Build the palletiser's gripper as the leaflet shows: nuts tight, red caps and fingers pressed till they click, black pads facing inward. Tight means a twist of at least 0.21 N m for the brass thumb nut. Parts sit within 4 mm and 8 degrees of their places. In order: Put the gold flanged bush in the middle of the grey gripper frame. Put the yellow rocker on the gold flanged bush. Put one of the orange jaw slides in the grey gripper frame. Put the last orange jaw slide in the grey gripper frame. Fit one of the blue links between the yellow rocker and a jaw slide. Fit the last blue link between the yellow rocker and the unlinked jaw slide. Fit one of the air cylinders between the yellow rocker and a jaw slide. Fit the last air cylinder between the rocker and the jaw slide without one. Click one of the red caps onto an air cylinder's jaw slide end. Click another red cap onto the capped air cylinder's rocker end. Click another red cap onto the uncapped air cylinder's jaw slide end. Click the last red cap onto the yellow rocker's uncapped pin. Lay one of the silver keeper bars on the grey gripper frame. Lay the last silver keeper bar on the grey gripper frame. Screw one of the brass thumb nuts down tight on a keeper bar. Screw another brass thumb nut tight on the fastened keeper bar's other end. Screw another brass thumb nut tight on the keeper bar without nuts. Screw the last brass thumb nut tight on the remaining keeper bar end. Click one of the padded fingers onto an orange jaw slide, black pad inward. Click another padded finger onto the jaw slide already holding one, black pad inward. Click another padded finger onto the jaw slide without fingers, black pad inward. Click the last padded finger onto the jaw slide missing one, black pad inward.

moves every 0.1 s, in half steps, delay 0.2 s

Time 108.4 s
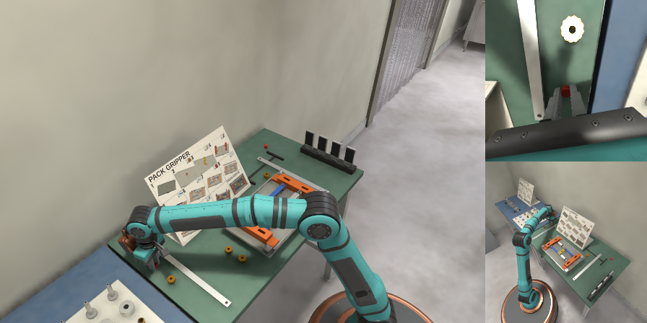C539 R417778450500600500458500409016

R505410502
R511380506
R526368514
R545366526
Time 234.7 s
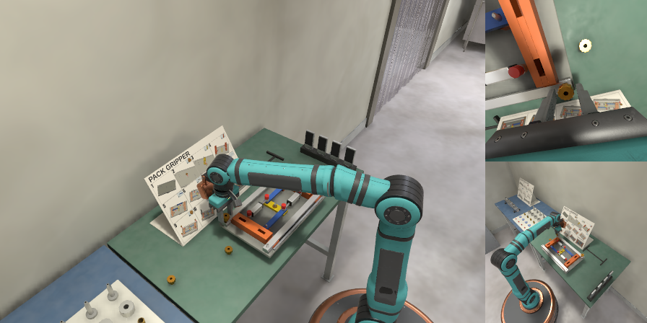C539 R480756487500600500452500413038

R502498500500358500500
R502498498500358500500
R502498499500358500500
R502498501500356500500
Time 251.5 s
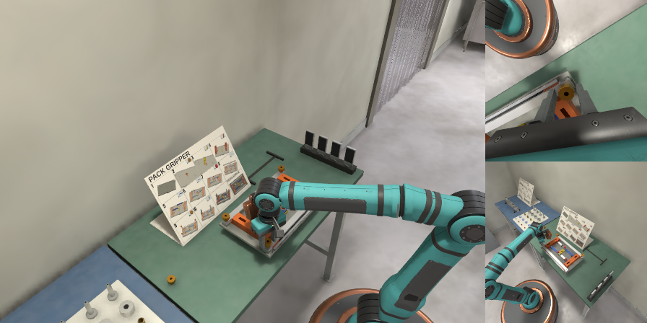C539 R518756456500600500429500429038

R500498500500356500500
R502498499500358500500
R502498500500358500500
R502498498500358500500
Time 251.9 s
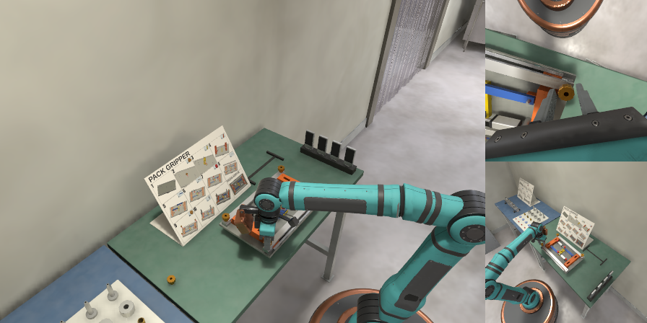C539 R518756456500600500505500400038

R501498498500358500500
R501498498500358500500
R501498499499356499500
R503498501499356498500
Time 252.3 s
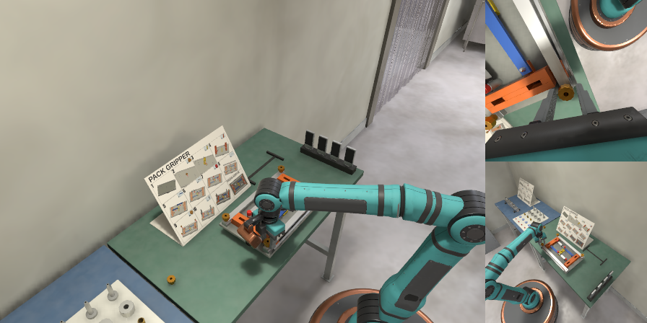C539 R518756456500600500577500436038

R502498499500356500500
R502498500500358500500
R502496500500358500500
R502498500500358500500
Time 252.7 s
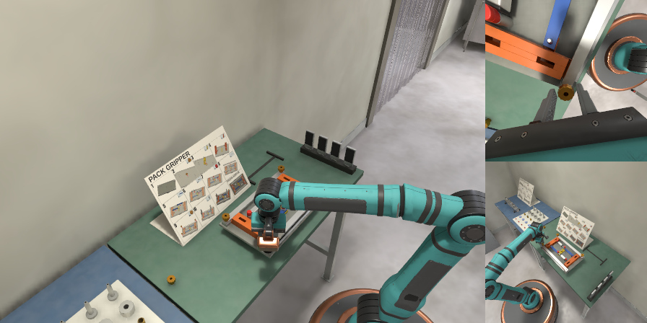C539 R518756456500600500599500515038

R500498500500372500485
R501498498500450500500
R502498499500538500500
R502498499500606500500
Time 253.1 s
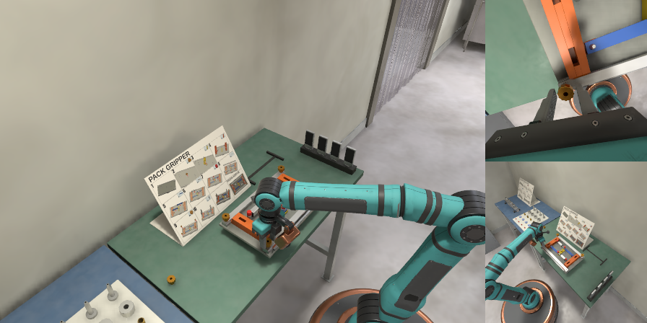C539 R518756456500600500560500580038

R502498499500634500500
R503498500500642500500
R503498499500642500500
R502498499500642500500
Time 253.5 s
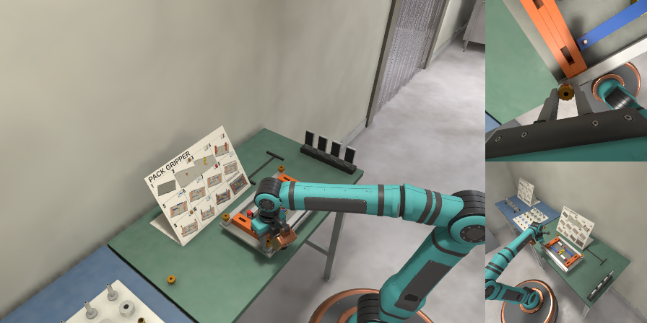C539 R518756456500600500593500537029

R502498500500642500492
R502498500500644500500
R502498499500644500500
R502498499500644500500
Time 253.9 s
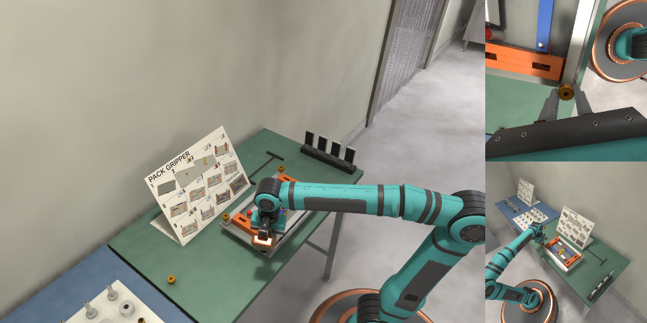C539 R518756456500600500590500456028

R501498499500642500500
R503498499500642500500
R503498499500642500500
R502496500500644500500
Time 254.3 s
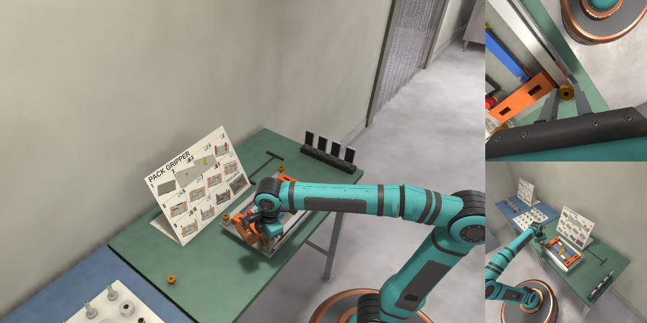C539 R518756456500600500528500404028

R502496500500644500500
R502496500500644500500
R502496499500642500500
R503496500500642500500
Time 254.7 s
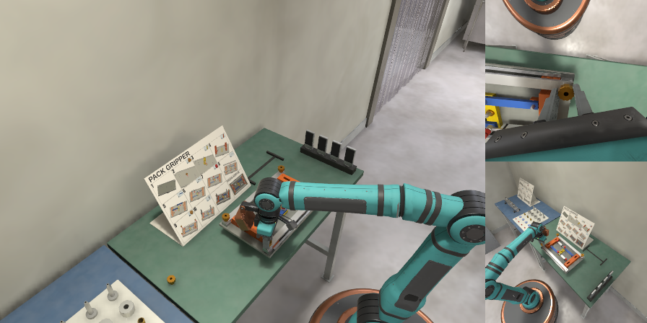C539 R518756456500600500448500415028

R503496500500642500500
R502496501500644500500
R502496501500644500500
R502496500500644500500
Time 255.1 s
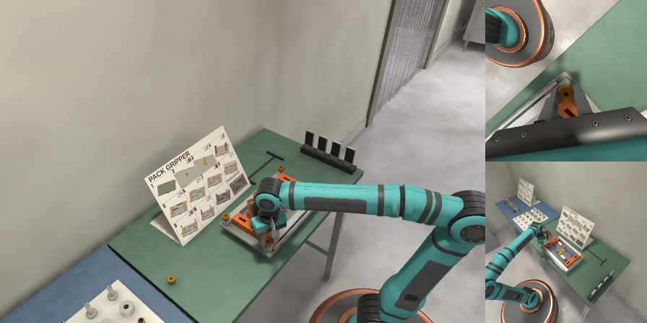C539 R518756456500600500402500481028

R502496500500642500500
R502496499500642500500
R503496501500644500500
R503496500500644500500
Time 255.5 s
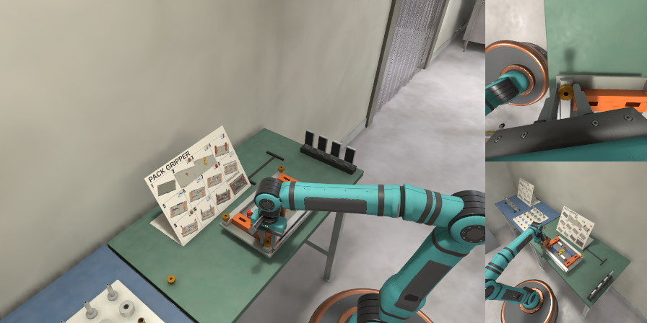C539 R518756456500600500420500560028

R503496500500636500500
R503496499500596500500
R502496500500552500500
hold
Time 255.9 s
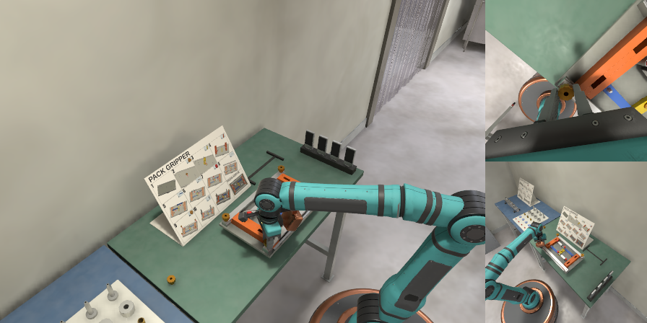C539 R518756456500600500488500599028

hold
hold
hold
R502496500500454500510
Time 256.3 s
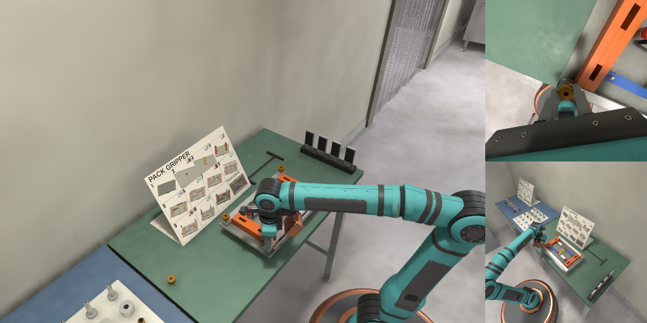C539 R518756456500600500502500600028

R502496500500408500500
R502496500500372500500
R502498498500360500500
R503498499500358500500
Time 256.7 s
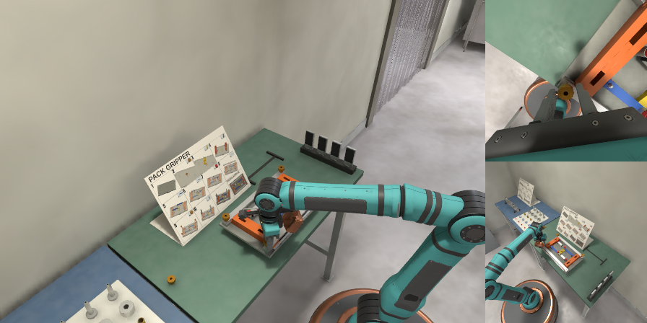C539 R518756456500600500463500593038

R503498499500356500500
R501498499500356500500
R502498499500356500500
R502498499501358502500
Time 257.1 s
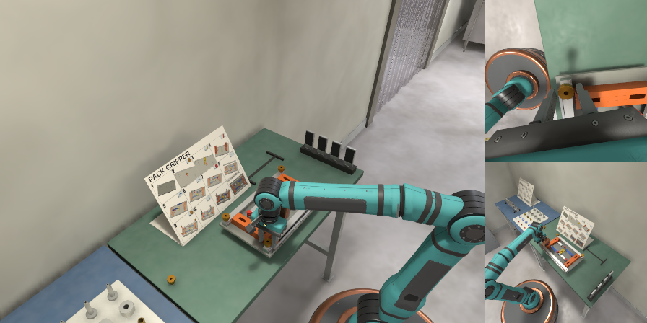C539 R518756456500600500406500535038

R502498500500358502500
R502498500500358502500
R502500499500356500500
R503500499500356500500
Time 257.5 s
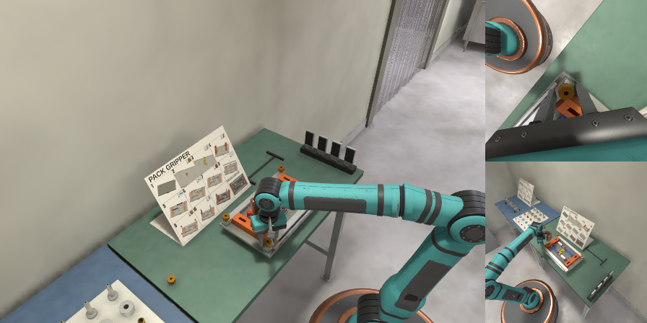C539 R518756456500600500411500454038

R501498498500358500500
R502498499500358500500
R502498499500358500500
R502498499499356502500
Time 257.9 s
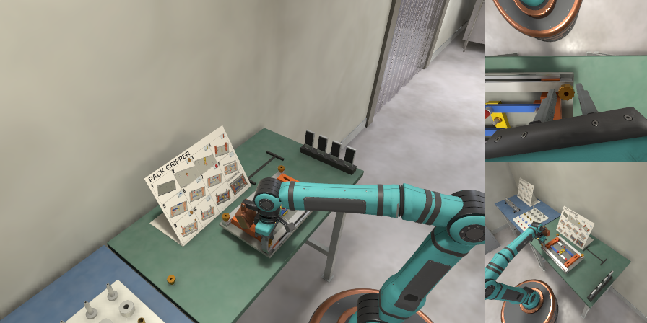C539 R518756456501600500474500403038

R502498500498356502500
R502498500500358500500
R503498499500358500500
R501498498500358500500
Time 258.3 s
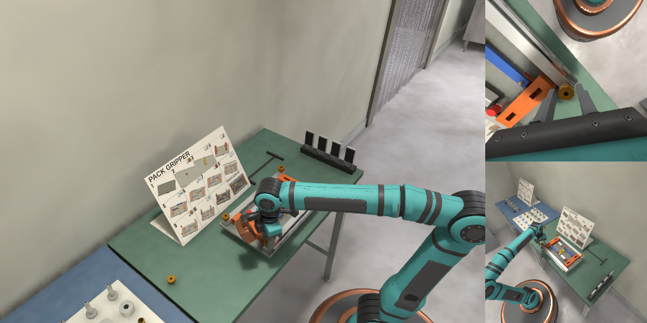C539 R518756456500600500554500416038

R501498499500356500500
R502498499500356500500
R502498499500356500500
R502498500500358500500
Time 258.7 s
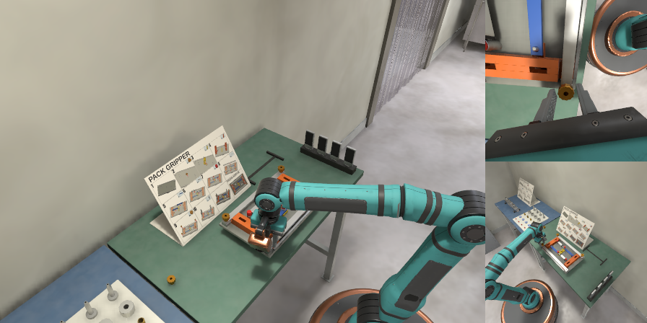C539 R518756456500600500599500484038

R502498500500358500500
R502500500500358500500
R503500499501372498484
R501498498501450498500
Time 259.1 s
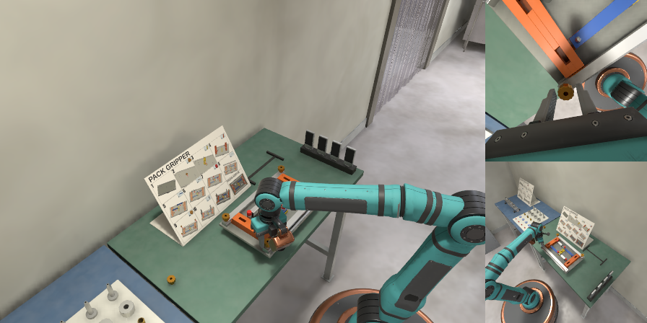C539 R518756456499600500579501562038

R502498499502538499500
R503498500500606500500
R503498500500634500500
R503498500500642500492
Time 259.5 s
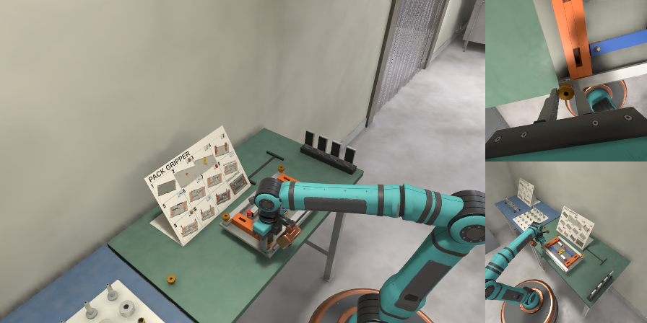C539 R518756456500600500577500564029

R502498501500644500500
R502498501500644500500
R502498500500644500500
R502498500500644500500
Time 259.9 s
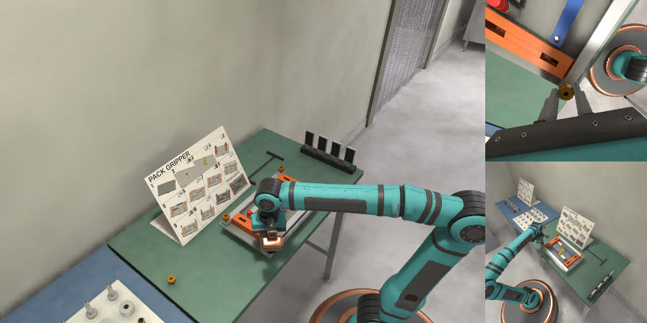C539 R518756456500600500599500486029

R502498499500644500500
R503498501500644500500
R503498500500642500500
R503498499500642500500
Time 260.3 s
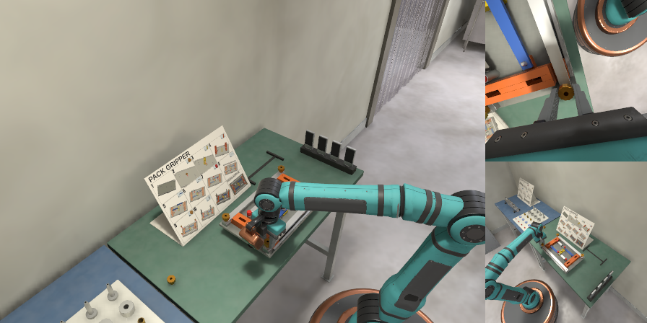C539 R518756456500600500556500417029

R503496499500642500500
R502496500500644500500
R502496500500644500500
R502496500500644500500
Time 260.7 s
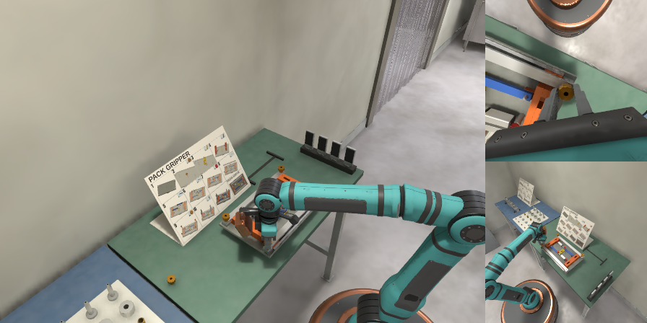C539 R518756456500600500477500403029

R502496499500642500500
R503496500500642500500
R503496500500642500500
R503496499500644500500
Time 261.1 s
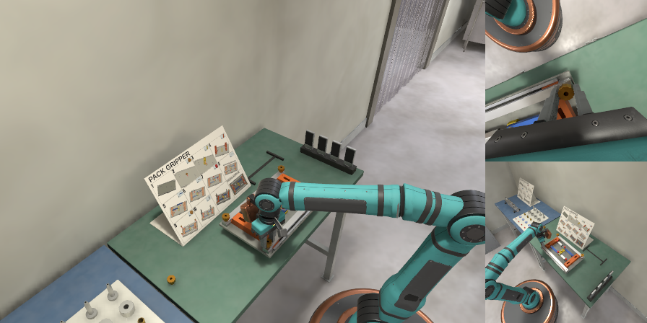C539 R518756456500600500412500452029

R502496499500644500500
R502496500500644500500
R502496500500642500500
R502496499500642500500
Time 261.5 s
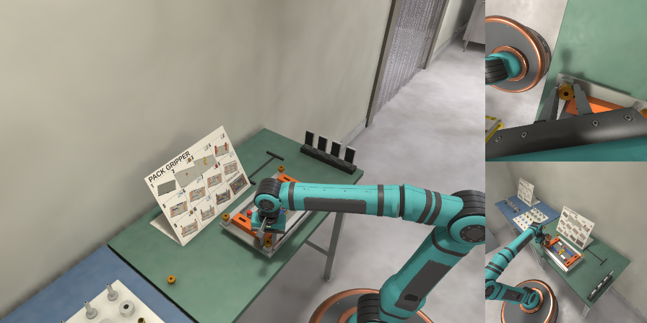C539 R518756456500600500405500533029

R502496499500642500500
R501496499500644500500
R503496500500636500500
R502496501500598500500
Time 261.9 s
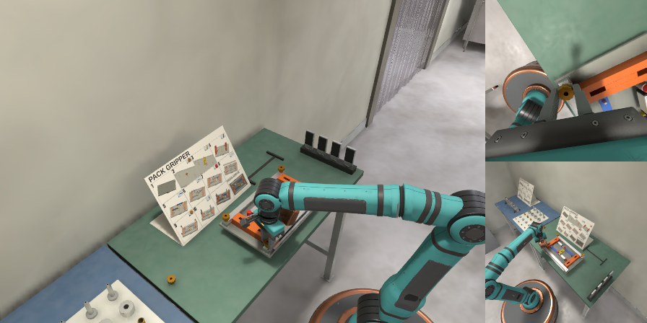C539 R518756456500600500460500592029

hold
R502496500
hold
hold
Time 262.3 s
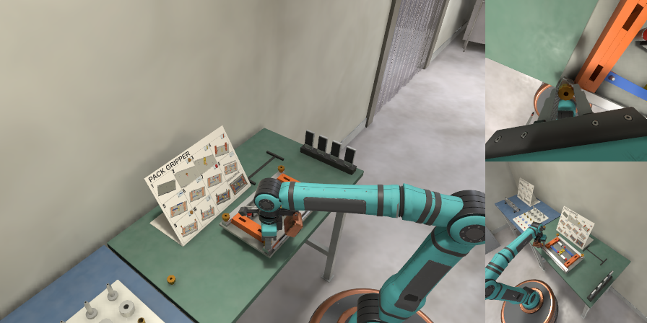C539 R518756456500600500502500600029

hold
R502496500500454500510
R502496500500408500500
R502496500500372500500
R502498498500360500500
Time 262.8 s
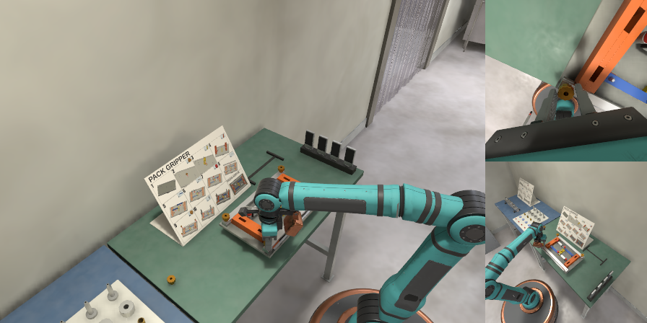C539 R518756456500600500481500598039

R501498498500358500500
R501498498500356500500
R501498499501358501500
R502498499499358503500
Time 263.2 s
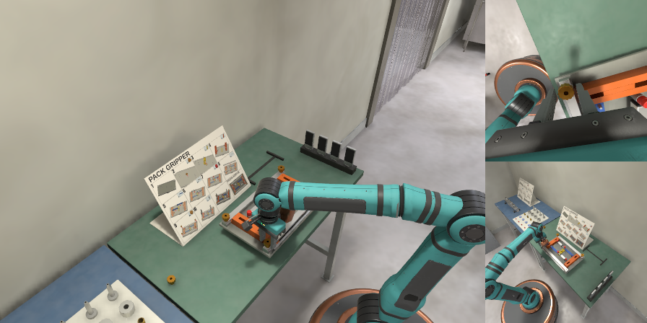C539 R518756456501600500416501554039

R502498499501358502500
R502498500500356500500
R502500500500356500500
R502500499500356500500
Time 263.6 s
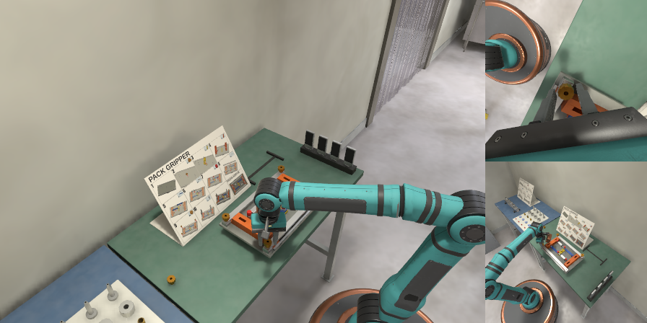C539 R518756456500600500403500474039

R503498499500358500500
R503498500499358502500
R503498500498358501500
R502498499500356500500
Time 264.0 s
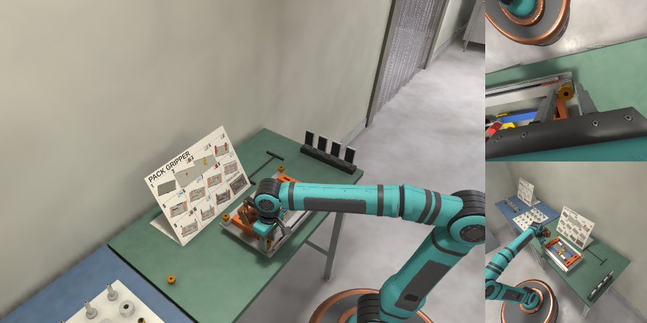C539 R518756456500600500455500411039

R502498499500356500500
R502498498500356500500
R502498500500358500500
R503498499500358500500
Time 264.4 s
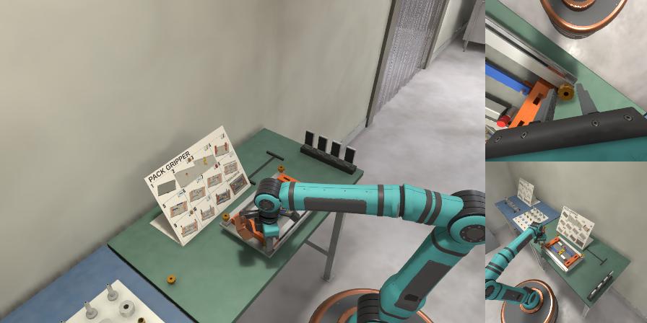C539 R518756456500600500536500407039

R501498498500358500500
R501498499500358500500
R500498500500358500500
R502498499500356500500
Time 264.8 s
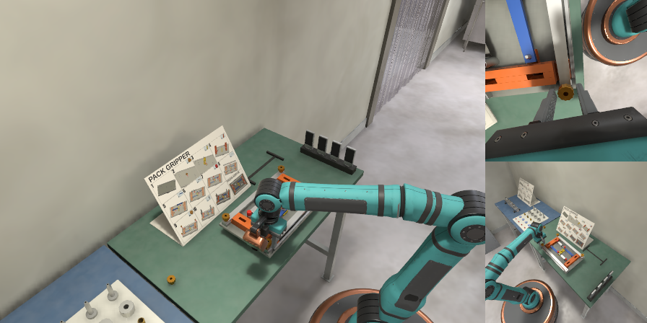C539 R518756456500600500593500463039

R502498500500356498500
R502498500500356498500
R502498500500358500500
R503500499500372500484
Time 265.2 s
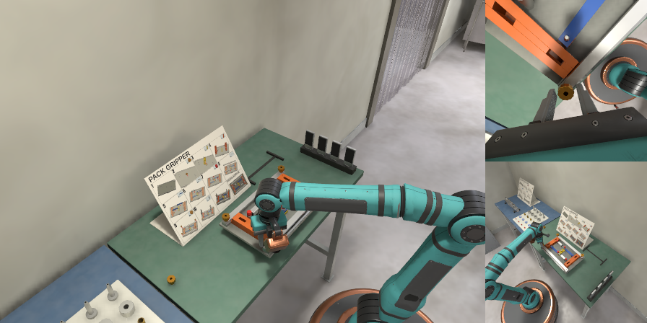C539 R518756456500600500590500544039

R501498498500450500500
R502498499500538500500
R503498500500608500500
R503498500500634500500
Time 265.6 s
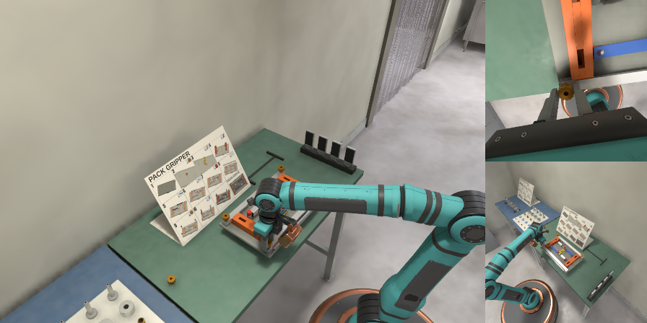C539 R518756456500600500565500576029

R503498500500642500492
R502498501500644500500
R502498501500644500500
R502498500500644500500
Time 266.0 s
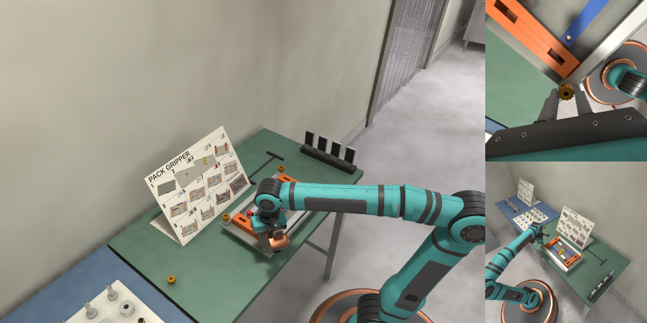C539 R518756456500600500600500507029

R502498500500644500500
R502498499500644500500
R503498501500642500500
R503498500500642500500
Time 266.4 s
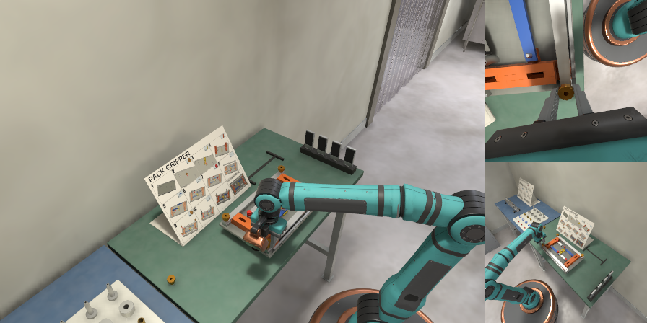C539 R518756456500600500572500430029

R503498499500642500500
R503498499500644500500
R502498500500644500500
R502498500500644500500
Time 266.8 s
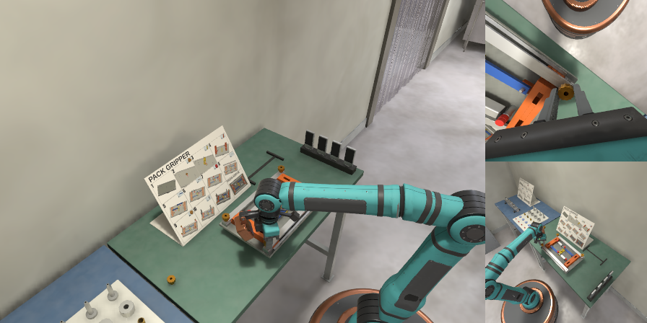C539 R518756456500600500497500400029

R502498500500642500500
R502498499500642500500
R503498500500642500500
R503498500500644500500
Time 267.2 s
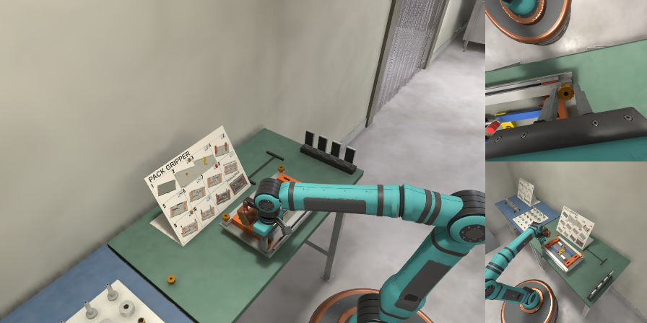C539 R518756456500600500424500435029

R503498499500644500500
R502498499500644500500
R502498500500642500500
R502496500500642500500
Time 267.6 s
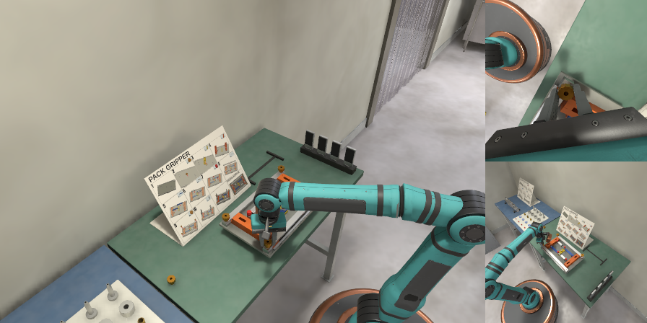C539 R518756456500600500401500512029

R502496499500642500500
R502496499500644500500
R503496500500644500500
R503496500500636500500
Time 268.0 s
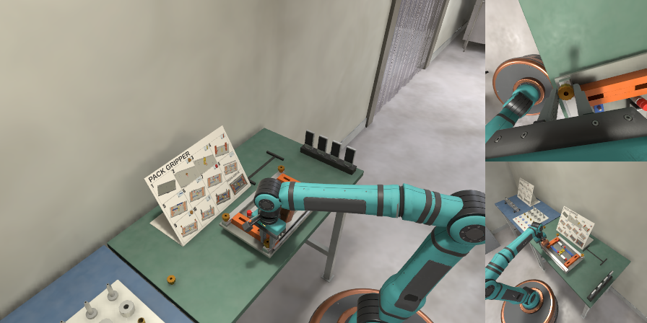C539 R518756456500600500442500582029

R502496501500596500500
R502496500500552500500
hold
hold
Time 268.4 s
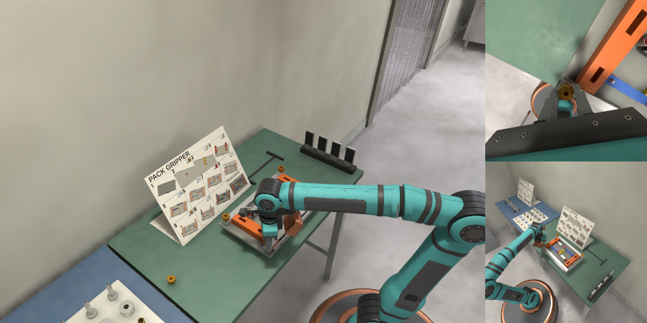C539 R518756456500600500500500600029

hold
hold
R502496500502454500510
R502496500502408500509
R502496500500370500500
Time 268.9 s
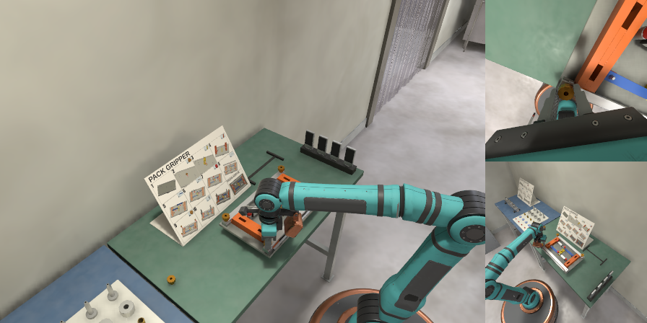C539 R518756456500600500502500600029

R502498498500360500500
R501500498500358500500
R501500498500358500500
R501498499500356500500
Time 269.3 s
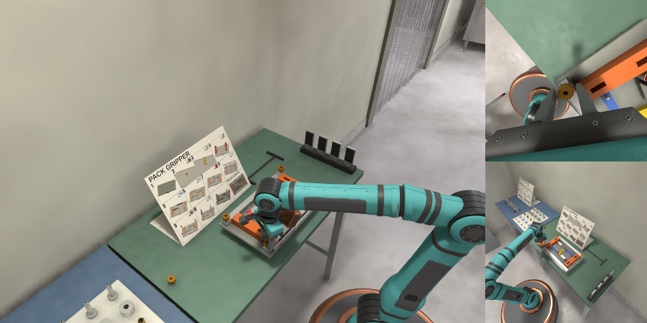C539 R518756456500600500436500577038

R502498499500356500500
R502498499501356502500
R502498500500358502500
R502498500500358502500
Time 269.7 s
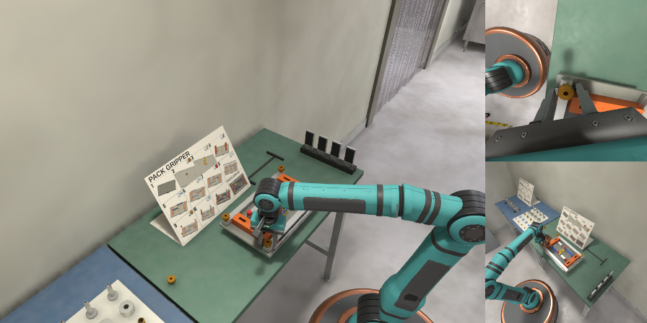C539 R518756456501600500400501504038

R502498499500358500500
R503498499500358500500
R503498500500358500500
R503498500500356500500
